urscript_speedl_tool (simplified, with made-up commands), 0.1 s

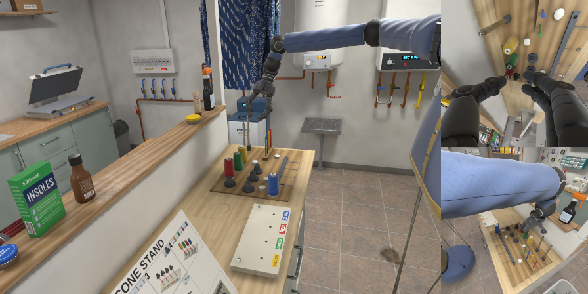R 142 466 1468, -38 88 -30, 87 22 -45, 30, tips 0 -27 176, 15 26 178, -15 26 178. Base. Camera 1600, -3 39 92, 100 7 0

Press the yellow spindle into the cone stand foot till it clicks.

speedl(in_tool([0.061, 0.001, -0.013, -0.22, 0.34, -0.20]), a=5)
rq_move(204)
set_thumb([0.000, 0.000, 0.000])
set_index([0.000, 0.000, 0.000])
set_middle([0.000, 0.000, 0.000])
set_base([0.000, 0.000, 0.00])
